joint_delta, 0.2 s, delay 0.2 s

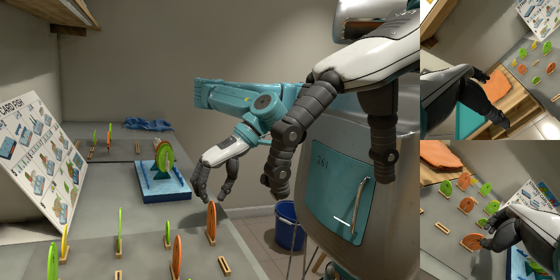R joints 100 22 -91 130 49 -101 103, 439 -35 122, 6 0 -100, 100 2 6, 22, tips 15 29 124, 24 66 125, 6 66 126. L joints -14 113 58 124 95 -79 54, 450 289 317, 0 0 -100, -100 0 0, 96, tips 15 12 123, 21 -106 124, 4 -106 125. Torso joints 224. Base. Camera 623 459 399, -30 -91 -28, -95 29 9

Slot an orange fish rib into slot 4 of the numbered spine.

R496500497501491499506497t500502500i500498500m500497500 B500500500
